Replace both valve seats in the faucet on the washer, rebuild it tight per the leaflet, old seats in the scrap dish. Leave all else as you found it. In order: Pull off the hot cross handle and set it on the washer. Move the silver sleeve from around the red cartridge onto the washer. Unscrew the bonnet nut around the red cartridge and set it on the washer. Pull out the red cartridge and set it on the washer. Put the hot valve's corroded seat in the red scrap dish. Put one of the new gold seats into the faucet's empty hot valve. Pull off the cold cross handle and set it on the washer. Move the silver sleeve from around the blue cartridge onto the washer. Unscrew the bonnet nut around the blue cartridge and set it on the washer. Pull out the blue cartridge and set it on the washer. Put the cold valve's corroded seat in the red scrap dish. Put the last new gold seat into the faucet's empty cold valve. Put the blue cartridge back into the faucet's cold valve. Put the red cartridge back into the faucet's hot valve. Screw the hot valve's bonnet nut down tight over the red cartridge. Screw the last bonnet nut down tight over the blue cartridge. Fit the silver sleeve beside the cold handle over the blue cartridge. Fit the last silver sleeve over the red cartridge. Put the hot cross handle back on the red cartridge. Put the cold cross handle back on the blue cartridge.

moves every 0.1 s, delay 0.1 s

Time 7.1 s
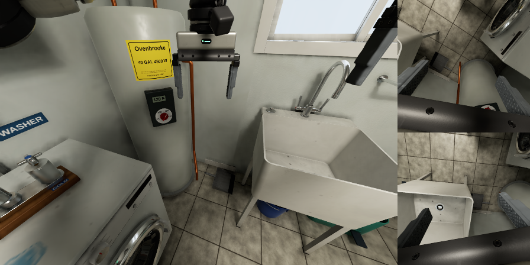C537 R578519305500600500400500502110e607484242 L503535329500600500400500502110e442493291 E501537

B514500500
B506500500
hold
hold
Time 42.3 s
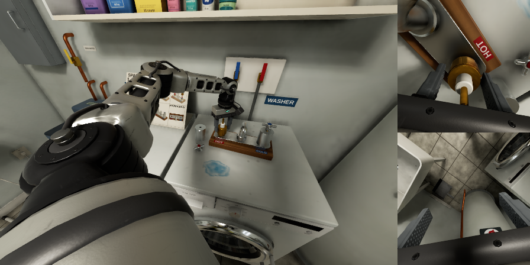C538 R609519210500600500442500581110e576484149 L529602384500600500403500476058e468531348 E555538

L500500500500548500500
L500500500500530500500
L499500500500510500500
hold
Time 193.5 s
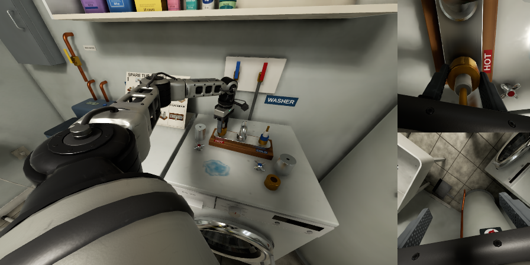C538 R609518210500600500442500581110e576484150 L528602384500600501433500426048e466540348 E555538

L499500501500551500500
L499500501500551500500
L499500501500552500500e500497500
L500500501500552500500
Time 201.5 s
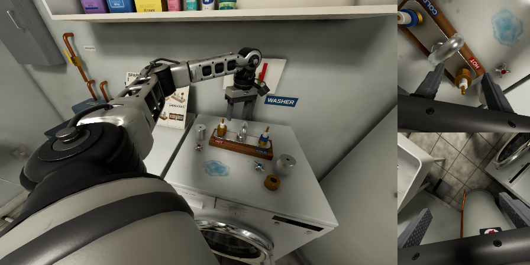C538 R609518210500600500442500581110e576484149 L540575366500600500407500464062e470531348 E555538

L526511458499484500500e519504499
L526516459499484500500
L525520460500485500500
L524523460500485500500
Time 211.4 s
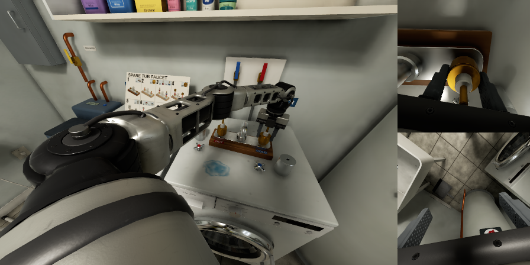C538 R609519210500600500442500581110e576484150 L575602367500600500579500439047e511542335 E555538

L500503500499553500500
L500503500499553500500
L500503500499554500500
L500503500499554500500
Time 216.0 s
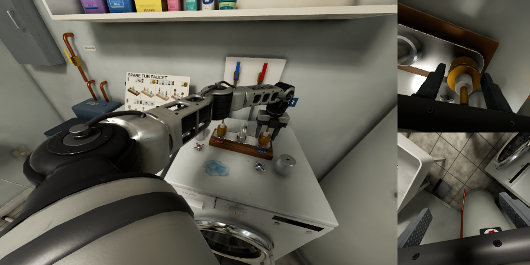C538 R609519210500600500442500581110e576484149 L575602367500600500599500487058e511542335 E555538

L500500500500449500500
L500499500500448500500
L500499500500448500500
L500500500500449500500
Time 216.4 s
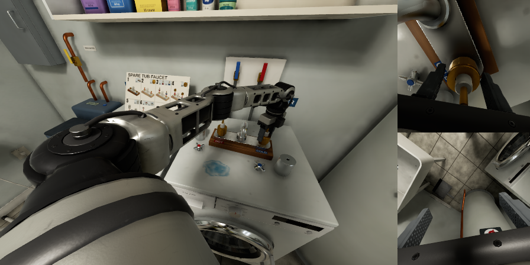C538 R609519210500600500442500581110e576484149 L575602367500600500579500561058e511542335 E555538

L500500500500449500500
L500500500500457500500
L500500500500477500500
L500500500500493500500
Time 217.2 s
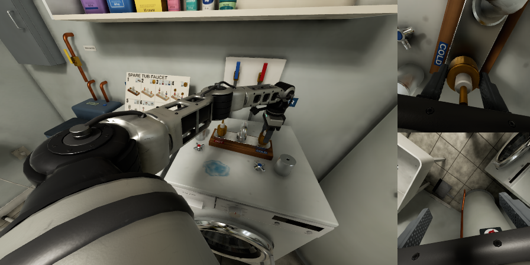C538 R609519210500600500442500581110e576484149 L575602367500600500521500598051e511542335 E555538

L500500500500500500490
L500500500500508500490
L500500500500528500490
L500500500500545500500
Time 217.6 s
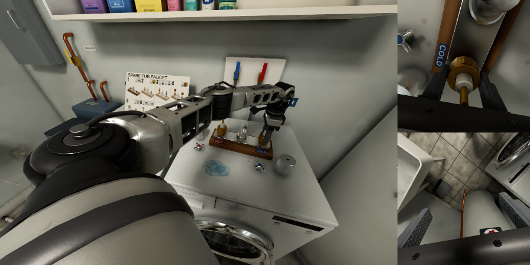C538 R609519210500600500442500581110e576484149 L575602367500600500532500595048e511542335 E555538

L500500500500551500500
L500500500500551500500
L500500500500551500500
L500500500500552500500
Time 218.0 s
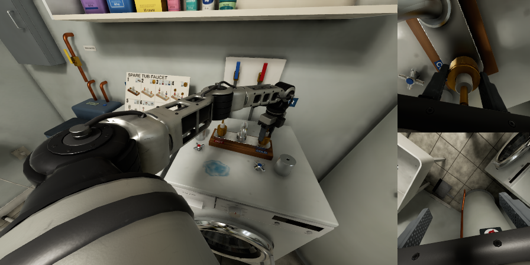C538 R609519210500600500442500581110e576484149 L575602367500600500589500546048e511542335 E555538

L500500500500552500500
L500500500500552500500
L500500500500552500500
L500500500500551500500
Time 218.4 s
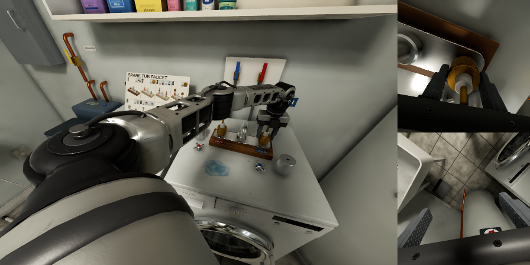C538 R609519210500600500442500581110e576484149 L575602367500600500595500469048e511542335 E555538

L500500500500551500500
L500500500500552500500
L500500500499552500500
L500500500499551500500
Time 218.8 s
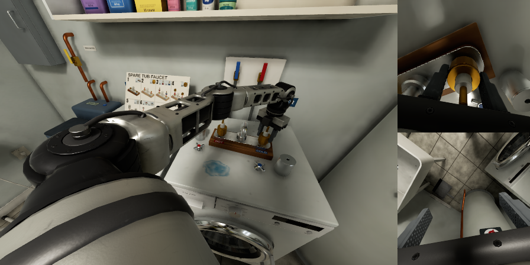C538 R609519210500600500442500581110e576484149 L575602367500600500554500416048e511542335 E555538

L500500500499551500500
L500500500499552500500
L500500500499552500500
L500500500499551500500
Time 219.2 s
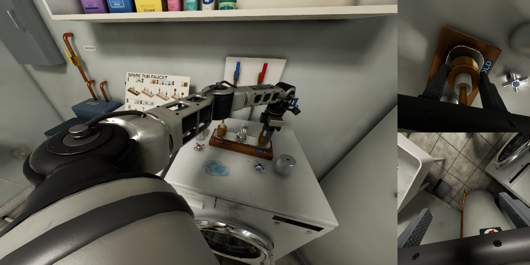C538 R609519210500600500442500581110e576484149 L575602367500600501479500402048e511542335 E555538

L500500500499551500500
L500500500499552500500
L500500500499552500500
L500500500499551500500
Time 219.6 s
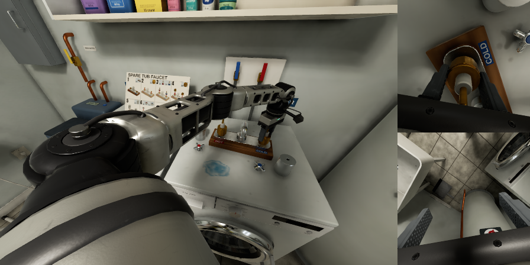C538 R609519210500600500442500581110e576484149 L575602367500600501411500454048e511542335 E555538

L500500500499551500500
L500500500500552500500
L500500500500552500500
L500500500500543500500
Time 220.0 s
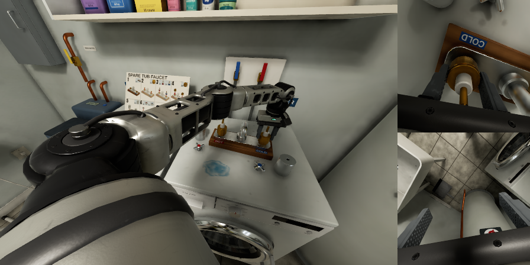C538 R609519210500600500442500581110e576484149 L575602367500600500402500521048e511542335 E555538

L500500500500523500500
L500500500500507500500
hold
hold
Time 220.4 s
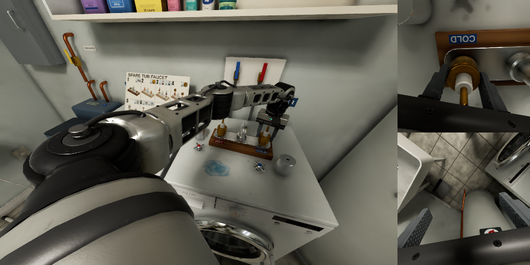C538 R609519210500600500442500581110e576484149 L575602367500600500418500557048e511542335 E555538

L500500500500500500510
hold
hold
hold
L500500500500492500500
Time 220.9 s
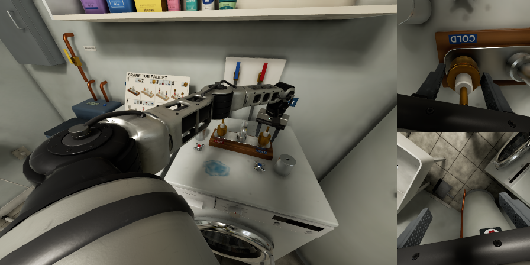C538 R609519210500600500442500581110e576484149 L575602367500600500418500558058e511542335 E555538

L500500500500472500500
L500500500500455500500
L500500500500449500500
L500500500500449500500
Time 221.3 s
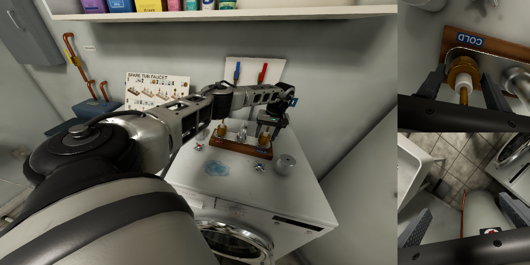C538 R609519210500600500442500581110e576484149 L575602367500600500403500523058e511542335 E555538

L500500500500449500500
L500500500500448500500
L500500500500448500500
L500500500500449500500
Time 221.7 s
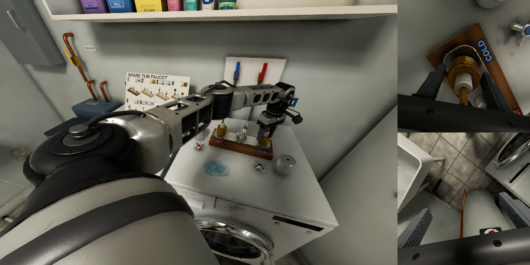C538 R609519210500600500442500581110e576484149 L575602367500600500415500447058e511542335 E555538

L500500500500449500500
L500500500500448500500
L500500500500448500500
L500500500500449500500
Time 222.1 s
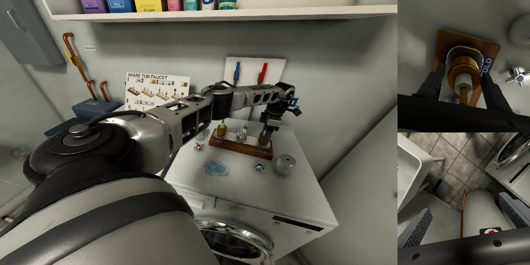C538 R609519210500600500442500581110e576484149 L575602367500600500477500403058e511542335 E555538

L500500500500449500500
L500500500500449500500
L500500500500448500500
L500500500500448500500
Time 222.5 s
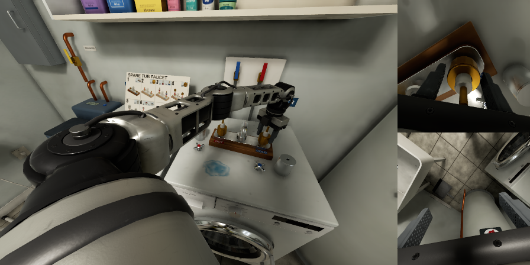C538 R609519210500600500442500581110e576484149 L575602367500600500552500415058e511542335 E555538

L500500500500449500500
L500500500500449500500
L500500500500448500500
L500500500500448500500
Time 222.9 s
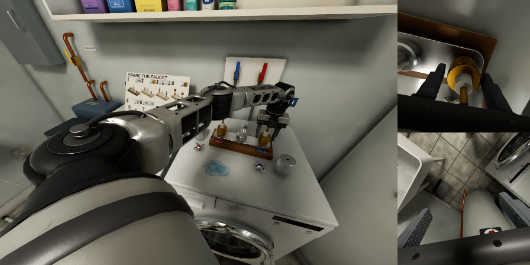C538 R609519210500600500442500581110e576484149 L575602367500600500597500477058e511542335 E555538

L500500500499449500500
L500501500499449500500
L500501500500449501500
L500500500500449501500
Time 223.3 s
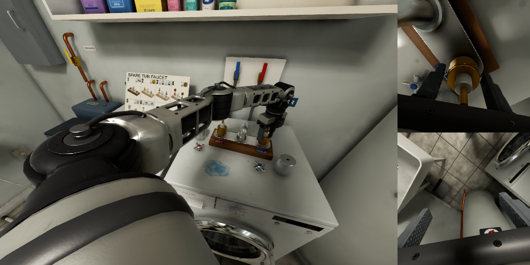C538 R609519210500600500442500581110e576484149 L575602367501600500585500553058e511543335 E555538

L500499500500448500500
L500500500500456500500
L500501500500477500500
L500500500
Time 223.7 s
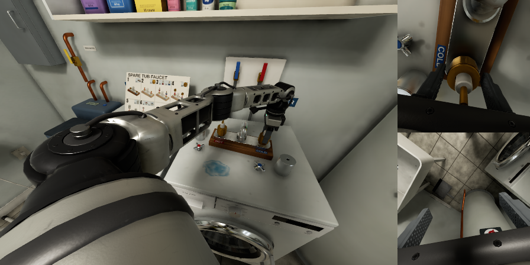C538 R609519210500600500442500581110e576484149 L575602367500600500527500596058e511543335 E555538

L500500500500499500500
L500500500500500500460
L500500500500500500460
L500500500500500500460
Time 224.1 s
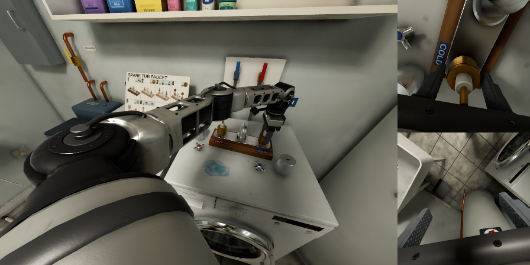C538 R609519210500600500442500581110e576484149 L575602367500600500522500598054e511543335 E555538

L500500500500500500490
L500500500500509500490
L500500500500529500490
L500500500500545500500
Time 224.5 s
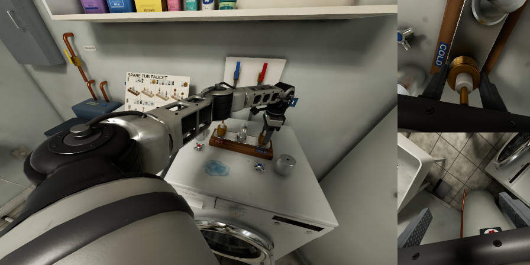C538 R609519210500600500442500581110e576484149 L575602367500600500527500596048e511543335 E555538

L500500500500550500500
L500500500500551500500
L500500500500552500500
L500500501500552500500
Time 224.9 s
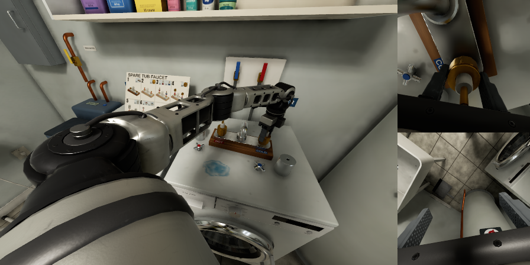C538 R609519210500600500442500581110e576484149 L575602367500600500584500555048e511543334 E555538

L500500501500551500500
L500500501500551500500
L500500501500552500500
L500500501500552500500
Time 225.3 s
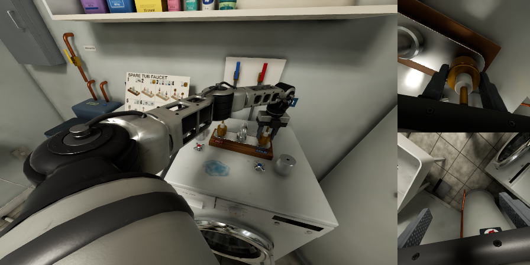C538 R609519210500600500442500581110e576484149 L575602367500600500599500489048e511542335 E555538

L500500500500551500500
L500500500499551500500
L500500500499552500500
L500500500500552499500
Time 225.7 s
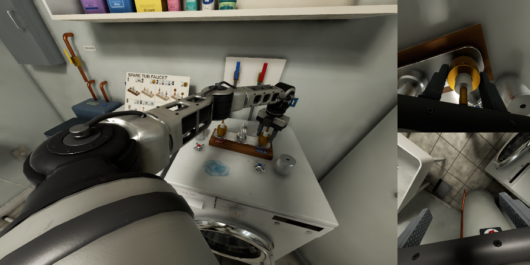C538 R609519210500600500442500581110e576484149 L575602367500600500555500416048e511542335 E555538

L500500500499552499500
L500500500499552500500
L500500500499551500500
L500500500499551500500
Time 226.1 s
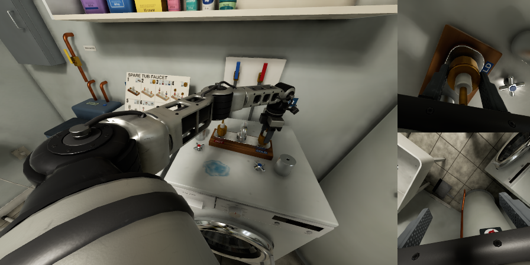C538 R609519210500600500442500581110e576484149 L575602367500600500479500402048e511542335 E555538

L500500500499552500500
L500500500499552500500
L500500500499551500500
L500500500500551500500
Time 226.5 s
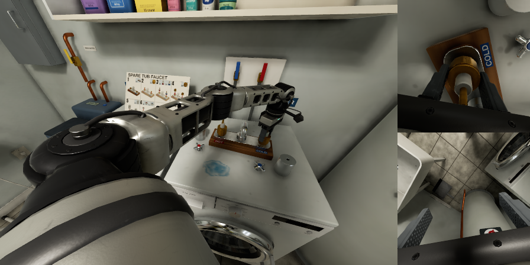C538 R609519210500600500442500581110e576484149 L575602367500600500422500438048e511542335 E555538

L500500500500552500500
L500500500500552500500
L500500500500552500500
L500500500500543500500
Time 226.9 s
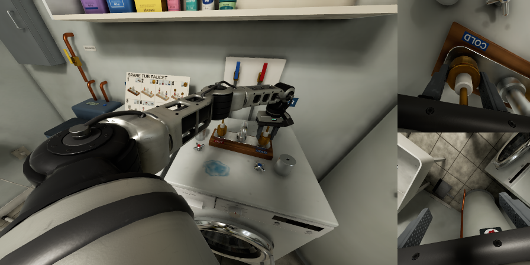C538 R609519210500600500442500581110e576484149 L575602367500600500402500521048e511542335 E555538

L500500500500523500500
L500500500500507500500
hold
hold
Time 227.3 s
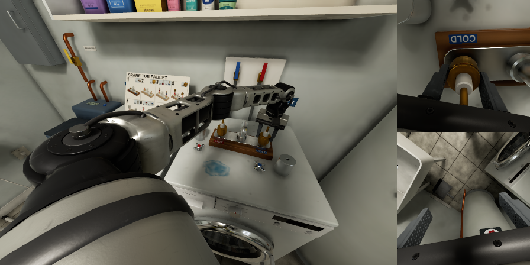C538 R609519210500600500442500581110e576484149 L575602367500600500418500558048e511542335 E555538

L500500500500500500510
hold
hold
hold
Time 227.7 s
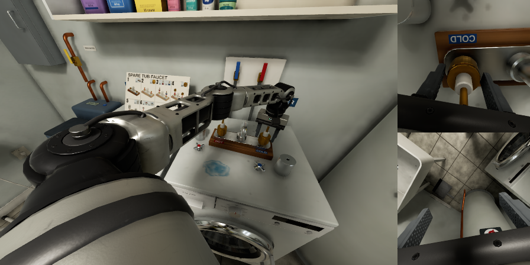C538 R609519210500600500442500581110e576484149 L575602367500600500418500558058e511542335 E555538

L500500500500492500500
L500500500500471500500
L500500500500455500500
L500500500500449500500
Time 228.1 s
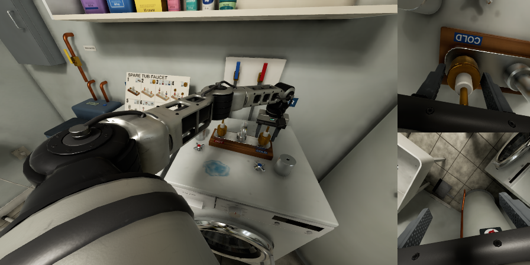C538 R609519210500600500442500581110e576484149 L575602367500600500405500532058e511542335 E555538

L500500500500448500500
L500500500500448500500
L500500500500448500500
L500500500500448500500
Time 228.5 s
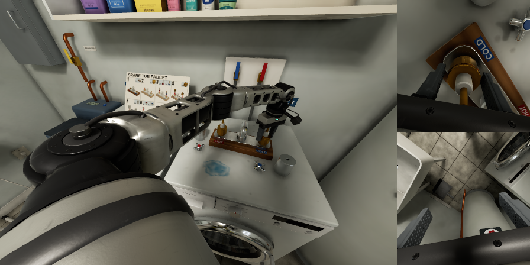C538 R609519210500600500442500581110e576484149 L575602367500600500407500464058e511542335 E555538

L500500500500448500500
L500500500500448500500
L500500500500448500500
L500500500500448500500
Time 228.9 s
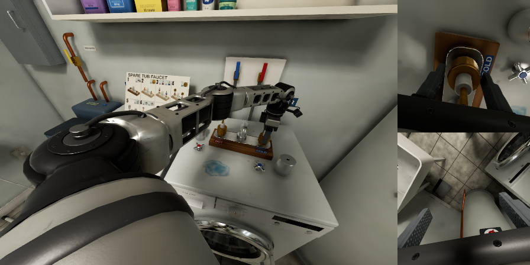C538 R609519210500600500442500581110e576484149 L575602367500600500469500405058e511542335 E555538

L500500500500448500500
L500500500500448500500
L500500500500448500500
L500500500500448500500
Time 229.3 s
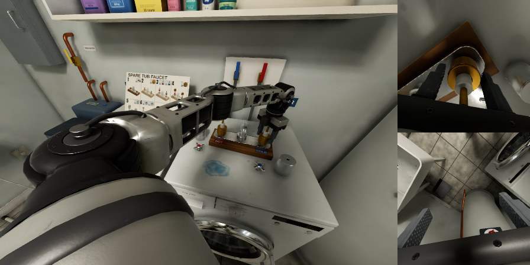C538 R609519210500600500442500581110e576484149 L575602367500600500546500411058e511542335 E555538

L500500500500449500500
L500500500500449500500
L500500499500448500500
L500500499500448500500
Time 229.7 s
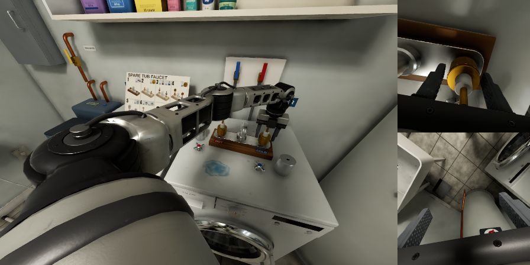C538 R609519210500600500442500581110e576484149 L575602367500600500592500461058e511543335 E555538

L499500500500456500500
L499501501500476500500
hold
L500500500
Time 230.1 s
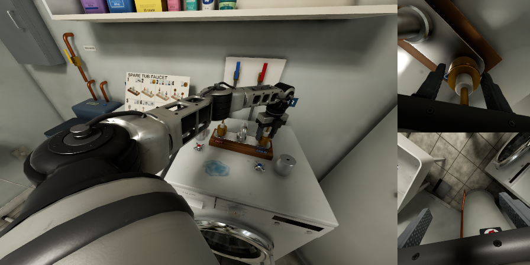C538 R609519210500600500442500581110e576484149 L575602367500600500598500520058e511543335 E555538

L501500499500500500460
L500500500500500500460
L500500500500501500460
L500500500500501500490
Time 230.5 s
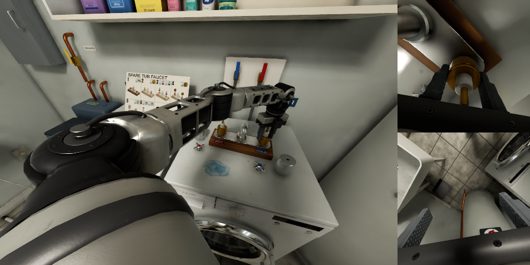C538 R609519210500600500442500581110e576484149 L575602367500600500598500521047e511543335 E555538

L500500500500508500490
L500500500500526500490
L500500500500542500500
L500500500500548500500
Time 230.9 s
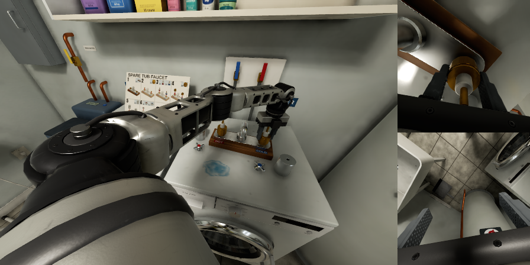C538 R609519210500600500442500581110e576484149 L575602367500600500600500494047e511543335 E555538

L500500500500549500500
L500500500500549500500
L500500500500548500500
L500500500500548500500
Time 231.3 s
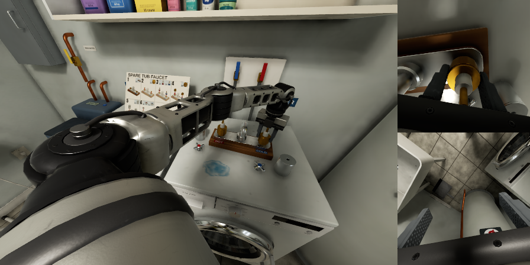C538 R609519210500600500442500581110e576484149 L575603367500600500576500435047e511543335 E555538

L500500500500549500500
L500500500500549500500
L500500500500549500500
L500500500500549500500
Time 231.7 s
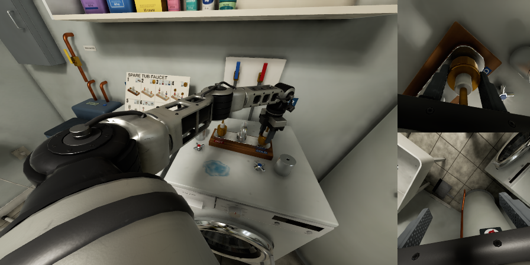C538 R609519210500600500442500581110e576484149 L575603367500600500503500400047e511542335 E555538

L500500500500549500500
L500500500500549500500
L500500500500548500500
L500500500500548500500
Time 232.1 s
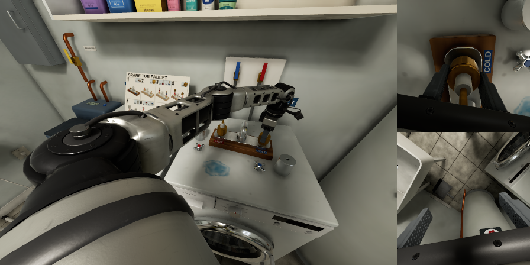C538 R609519210500600500442500581110e576484149 L575603367500600500441500419047e511542335 E555538

L500500500500547500500
L500500500500542500500
L500500500500536500500
L500500500500530500500
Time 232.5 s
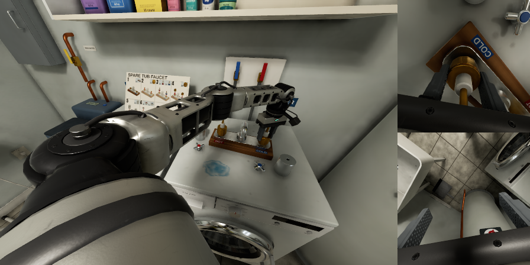C538 R609519210500600500442500581110e576484149 L575603367500600500402500481047e511542335 E555538

L500500500500525500500
L500500500500520500500
L500500500500515500500
L500500500500510500500
